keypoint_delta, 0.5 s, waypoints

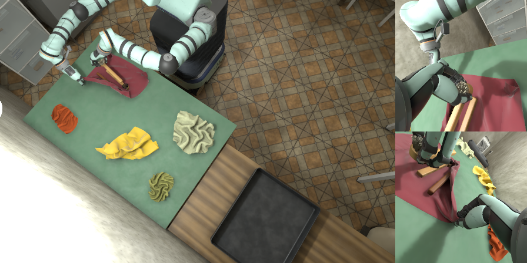R -604 1220 577, -1 100 0, 68 0 -73, 0, tips 9 35 105, 18 38 104, 5 44 106. L -496 1178 659, 0 100 0, 95 0 30, 22, tips 13 -20 104, 18 -54 106, 3 -54 105. Base. Camera 1245, -1 97 25, 100 1 0

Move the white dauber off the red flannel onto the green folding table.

R500500500t508536479i496480488m499486493 L558472476487501497514501504t502481495i499513495m500506498
